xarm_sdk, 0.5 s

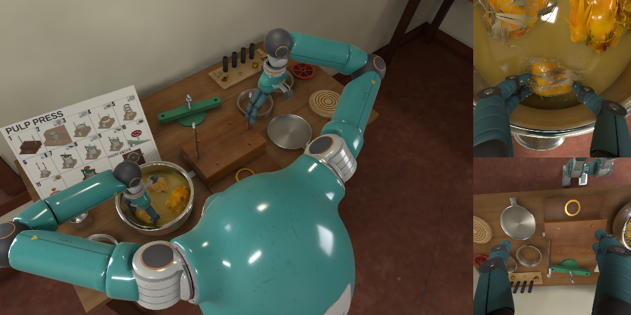R 333 -286 305, 0 0 -100, 0 100 0, 126, tips 0 -75 146, 12 74 147, -12 74 147. L 362 176 77, 0 0 -100, -96 -26 -1, 62, tips 0 40 145, 12 -39 146, -12 -39 147. Base. Camera -185 240 1104, 44 -35 -83, -59 -80 2
right.set_servo_cartesian([333.4, -285.7, 305.0, 180.0, -0.1, -179.9])
right.set_gripper_position(850)
right.move_thumb(0.0, -74.9, 145.6)
right.move_index(11.5, 73.6, 146.7)
right.move_middle(-11.5, 73.6, 146.7)
left.set_servo_cartesian([362.3, 176.4, 76.5, -179.7, 0.2, -74.7])
left.set_gripper_position(417)
left.move_thumb(0.0, 39.9, 145.3)
left.move_index(11.5, -39.1, 146.4)
left.move_middle(-11.5, -39.2, 146.8)
base.move(0.0, 0.0, 0.0)

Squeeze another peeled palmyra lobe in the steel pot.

right.set_servo_cartesian([332.6, -286.1, 304.7, 180.0, -0.1, -179.9])
left.set_servo_cartesian([361.4, 176.4, 85.6, -179.9, 0.3, -74.8])
left.set_gripper_position(409)
left.move_thumb(0.0, 39.4, 146.1)
left.move_index(11.5, -38.4, 146.6)
left.move_middle(-11.5, -38.8, 147.4)
base.move(-0.1, -0.2, 0.0)
